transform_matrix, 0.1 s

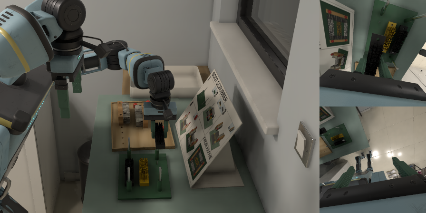R 352 -251 496, 0 0 -100, 0 -100 0, 110. L 546 149 149, 0 0 -100, -99 -11 0, 31. Base. Camera 580 -1086 960, -2 87 -49, 100 4 3
right matrix: 1.000 0.000 0.000 0.352 0.000 -1.000 0.000 -0.251 0.000 0.000 -1.000 0.496; gripper: 0.110
left matrix: 0.113 -0.994 -0.002 0.546 -0.994 -0.113 0.005 0.149 -0.005 0.001 -1.000 0.149; gripper: 0.031
base: 0.000 0.000 0.000

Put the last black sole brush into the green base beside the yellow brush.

left matrix: 0.105 -0.994 0.003 0.548 -0.994 -0.105 0.000 0.108 0.000 -0.003 -1.000 0.145; gripper: 0.020
